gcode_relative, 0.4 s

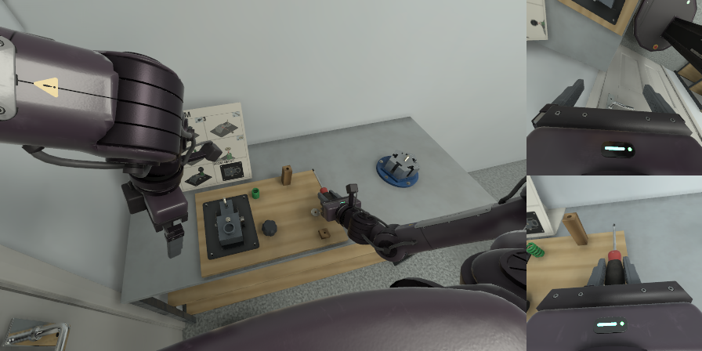R 470 -353 88, 85 -4 -52, -5 -100 0, 31. L 354 100 373, -2 28 -96, -95 -30 -6, 110. Base. Head -17 52. Camera 127 -24 751, 58 -17 -79, -29 -96 0

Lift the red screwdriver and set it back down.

T1 G91 G1 X-5.8 Y40.3 Z52.6 A0.8 B13.2 C-2.6 S0.4
T2 G91 G1 X-0.4 Y-0.2 Z0.1
